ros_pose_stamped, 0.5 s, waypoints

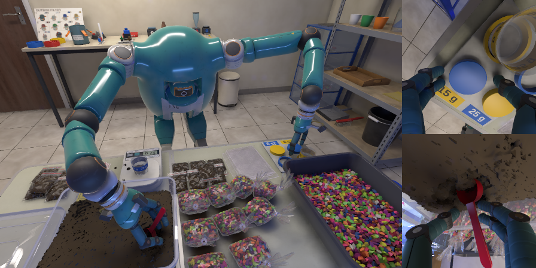R 700 -164 73, 12 50 -86, -98 21 -1, 28, tips 0 -23 145, 12 22 147, -12 22 147. L 425 425 25, 1 0 -100, 59 -80 0, 78, tips 0 48 146, 12 -47 147, -12 -47 147. Base. Camera 1019 -131 576, -80 19 -56, 24 97 -1
right_pose: {position: {x: 0.7004, y: -0.1645, z: 0.0735}, orientation: {x: -0.605, y: 0.750, z: 0.162, w: 0.213}}
right_gripper: {position: 0.0285}
right_thumb: {thumb_x: 0.0000, thumb_y: -0.0235, thumb_z: 0.1453}
right_index: {index_x: 0.0115, index_y: 0.0220, index_z: 0.1469}
right_middle: {middle_x: -0.0115, middle_y: 0.0222, middle_z: 0.1468}
left_pose: {position: {x: 0.4253, y: 0.4249, z: 0.0253}, orientation: {x: 0.950, y: 0.312, z: 0.002, w: 0.002}}
left_gripper: {position: 0.0775}
left_thumb: {thumb_x: 0.0000, thumb_y: 0.0478, thumb_z: 0.1458}
left_index: {index_x: 0.0115, index_y: -0.0470, index_z: 0.1468}
left_middle: {middle_x: -0.0115, middle_y: -0.0467, middle_z: 0.1467}
base: {forward: 0.0000, left: 0.0000, turn_left: 0.000}

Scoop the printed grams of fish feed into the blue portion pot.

right_pose: {position: {x: 0.6833, y: -0.1695, z: 0.1123}, orientation: {x: -0.635, y: 0.768, z: -0.016, w: 0.077}}
right_gripper: {position: 0.0283}
right_thumb: {thumb_x: 0.0000, thumb_y: -0.0234, thumb_z: 0.1453}
right_index: {index_x: 0.0115, index_y: 0.0222, index_z: 0.1469}
right_middle: {middle_x: -0.0115, middle_y: 0.0229, middle_z: 0.1469}
left_pose: {position: {x: 0.4253, y: 0.4250, z: 0.0253}, orientation: {x: 0.950, y: 0.312, z: 0.002, w: 0.002}}
left_gripper: {position: 0.0780}
left_thumb: {thumb_x: 0.0000, thumb_y: 0.0480, thumb_z: 0.1458}
left_index: {index_x: 0.0115, index_y: -0.0473, index_z: 0.1468}
left_middle: {middle_x: -0.0115, middle_y: -0.0468, middle_z: 0.1467}
base: {forward: -0.0001, left: 0.0000, turn_left: 0.000}
